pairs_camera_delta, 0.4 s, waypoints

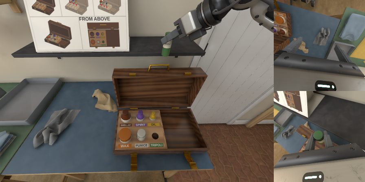R 112 -189 384, -52 7 85, 73 -49 48, 28. L -385 4 246, 1 71 71, -100 2 -1, 110. Base. Head 0 45. Camera 559, 0 -71 -71

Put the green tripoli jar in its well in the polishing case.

R: position x=+22 y=+94 z=-57 rotation rx=-0.2 ry=-13.5 rz=-13.1 grip=-5 | L: position x=+0 y=+0 z=+0 rotation rx=+0.0 ry=+0.0 rz=+0.0 | base forward=+0 left=+0 turn_left=+0.0 | head pan=+0.0 tilt=-0.1
